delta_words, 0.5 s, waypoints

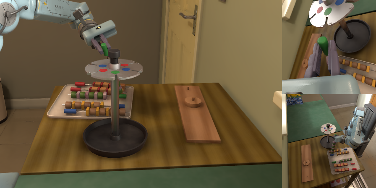R -114 268 898, 49 37 -79, -86 33 -38, 14. Base. Camera 510, 1 42 91, 100 -2 0

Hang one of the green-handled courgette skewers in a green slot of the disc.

R right 20 up 22 near 20 tipnear 23 ccw 23 tipleft 8 close 14 B500500500
